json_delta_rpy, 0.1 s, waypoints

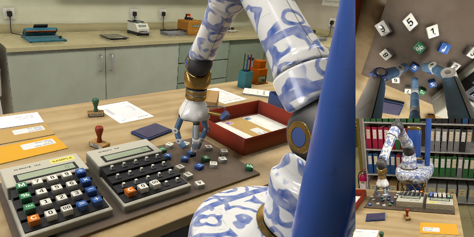R 542 -81 40, 1 1 -100, -14 99 0, 32, tips 0 -24 147, 20 12 146, -21 12 147. Base. Camera -241 437 487, 80 -48 -36, -49 -87 6

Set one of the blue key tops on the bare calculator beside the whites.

{"arm": {"position": {"x": 0.1, "y": 0.0, "z": -9.4}, "rotation": {"roll": 0.0, "pitch": 0.0, "yaw": -0.9}, "grip": 0.21, "thumb": {"thumb_x": 0.0, "thumb_y": 2.0, "thumb_z": 0.0}, "index": {"index_x": 0.1, "index_y": -0.3, "index_z": 0.0}, "middle": {"middle_x": 1.6, "middle_y": -1.0, "middle_z": 0.0}}, "base": {"forward": -0.1, "left": -0.2, "turn_left": 0.0}}
